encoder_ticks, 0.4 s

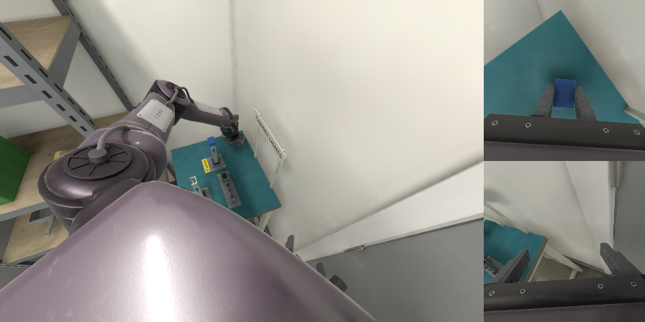R joints -2 43 -92 128 74 -34 -152, 284 -66 183, 75 20 -63, -1 -95 -32, 110. L joints 69 47 -120 55 -27 -1 -52, 570 469 39, 33 12 -94, 34 -94 0, 29. Torso joints 895. Base. Head 40 56. Camera 110 47 794, 43 35 -83, 64 -77 0
2022,2532,1006,3507,2891,1657,319,110,2827,2582,683,2668,1741,2035,1455,29,895,0,0,2048,2498,2685

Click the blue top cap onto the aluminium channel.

2023,2533,1006,3507,2890,1656,320,110,2964,2744,714,2967,1602,1892,1513,0,895,0,0,2048,2497,2685
